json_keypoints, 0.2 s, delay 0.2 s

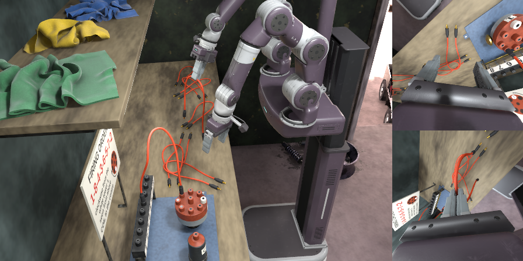R 415 -65 1194, 39 17 -91, -73 -55 -41, 6. L 367 210 1052, 22 -9 -97, 69 71 9, 80. Base. Camera 420 1201 1831, 1 -81 -58, -100 3 -6
{"right": {"points": [368.3, -85.3, 1302.9, 424.1, -57.8, 1199.5, 405.1, -72.1, 1188.7]}, "left": {"points": [340.3, 221.1, 1168.2, 401.5, 245.6, 1056.1, 331.9, 173.9, 1047.3]}, "base": [0.0, 0.0, 0.000]}

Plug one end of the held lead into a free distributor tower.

{"right": {"points": [352.2, -56.3, 1259.2, 398.4, -21.1, 1153.7, 383.6, -31.8, 1145.6]}, "left": {"points": [305.5, 170.2, 1136.0, 379.3, 201.1, 1033.4, 304.2, 138.9, 1009.8]}, "base": [0.0, 0.2, 0.000]}
